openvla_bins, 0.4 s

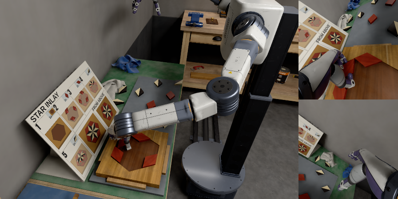R -12 -412 1043, -4 81 58, -98 -14 13, 96, tips 15 -12 123, 21 106 124, 4 106 125, -13 107 122, -28 104 102. L -101 176 917, 5 79 61, 46 53 -72, 24, tips 16 -20 107, 17 -73 108, 6 -45 63, -10 -42 56, -22 -42 51. Camera 711, 4 -82 -58

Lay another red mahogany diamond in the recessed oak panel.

128 128 128 128 128 128 255 128 128 128 128 128 128 128 128 128 128 128 128 128 128 128 123 126 132 128 147 142 23 128 128 128 128 128 128 128 128 128 128 128 128 128 128 128
